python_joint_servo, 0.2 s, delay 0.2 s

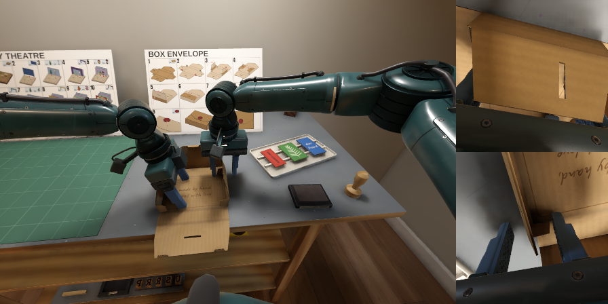R joints 103 17 -104 87 103 -80 68, 480 -37 20, 1 1 -100, 1 100 1, 46. L joints 109 35 -112 107 108 -62 -24, 430 74 15, 0 -25 -97, 100 0 0, 80. Torso joints 252. Base. Head -6 38. Camera 114 -9 373, 78 -8 -62, -10 -99 0
right.servo_j([1.800, 0.303, -1.820, 1.515, 1.800, -1.401, 1.180])
right.gripper.move(0.046)
left.servo_j([1.904, 0.604, -1.953, 1.873, 1.889, -1.079, -0.423])
left.gripper.move(0.080)
torso.move(0.252)
base.move(0.000, 0.000, 0.000)
head.move(-0.105, 0.664)

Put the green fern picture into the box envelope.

right.servo_j([1.890, 0.380, -1.781, 1.496, 1.876, -1.500, 1.023])
right.gripper.move(0.074)
left.servo_j([1.889, 0.600, -1.968, 1.872, 1.865, -1.060, -0.420])
